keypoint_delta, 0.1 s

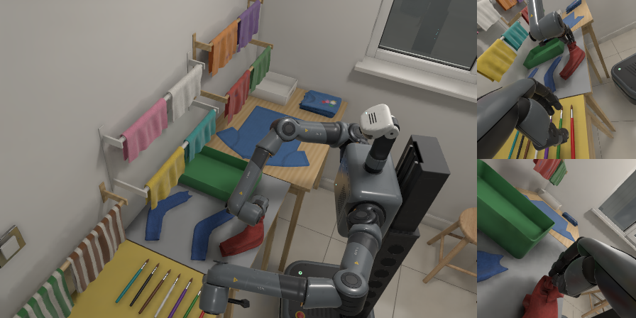R 159 1282 1046, 9 97 23, 36 -25 90, 0, tips 14 46 120, 24 53 124, 6 57 125, -13 50 121. L 8 1181 612, -1 100 0, 7 0 -100, 35, tips 17 -22 123, 26 -73 124, 6 -73 124, -15 -73 121. Base. Camera 1346, 5 68 73, 100 -7 0

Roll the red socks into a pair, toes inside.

R496505488503499508502498508t506523487i498484492m500489495r500500500 L500500500500500505500500496t500500500i500500500m500500500r500500500 B500500500
